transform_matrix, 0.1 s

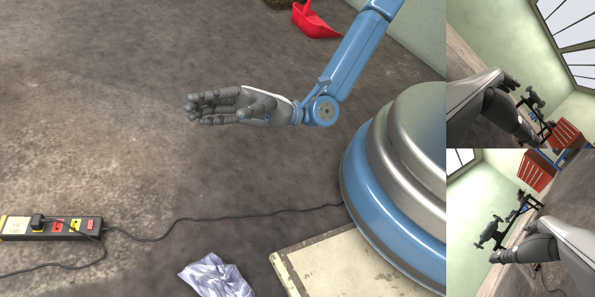R 380 -576 297, 99 -12 4, -12 -99 -2, 122, tips 79 24 174, 32 168 168, 6 166 176, -18 158 170, -40 146 146. L 611 79 351, -16 -98 15, -96 12 -26, 136, tips 21 16 175, 30 -149 177, 6 -149 178, -18 -150 173, -40 -147 146. Camera 871 -329 821, -60 -29 -74, -55 83 13
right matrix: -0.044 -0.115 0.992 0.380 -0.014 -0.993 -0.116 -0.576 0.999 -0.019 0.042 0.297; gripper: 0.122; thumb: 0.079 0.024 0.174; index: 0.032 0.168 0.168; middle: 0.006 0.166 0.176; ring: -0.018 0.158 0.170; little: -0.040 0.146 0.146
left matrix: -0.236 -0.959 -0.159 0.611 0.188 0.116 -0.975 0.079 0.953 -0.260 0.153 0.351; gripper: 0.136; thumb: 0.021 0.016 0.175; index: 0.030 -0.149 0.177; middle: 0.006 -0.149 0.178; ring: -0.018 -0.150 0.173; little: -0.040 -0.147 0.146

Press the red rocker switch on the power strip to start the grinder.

right matrix: -0.042 -0.114 0.993 0.380 -0.012 -0.993 -0.115 -0.576 0.999 -0.017 0.041 0.297; gripper: 0.051; thumb: 0.088 0.141 0.109; index: 0.038 0.200 0.142; middle: 0.007 0.215 0.148; ring: -0.024 0.198 0.147; little: -0.055 0.172 0.124
left matrix: -0.234 -0.959 -0.163 0.611 0.189 0.120 -0.975 0.077 0.954 -0.259 0.153 0.351
